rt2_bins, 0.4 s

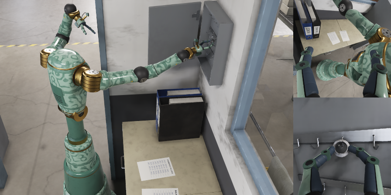R 619 -484 727, 80 -50 33, -53 -85 0, 19, tips 0 -16 96, 0 14 96. L 244 69 746, 2 -82 -58, -88 -28 37, 83, tips 0 50 96, 0 -49 97. Camera -790 -1164 1519, 62 49 -61, 63 -78 1

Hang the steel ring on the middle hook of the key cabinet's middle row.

0 131 125 122 128 128 128 244 128 128 128 128 128 128 128 128 128 128 128 128 0 128 128 128 128 128 128
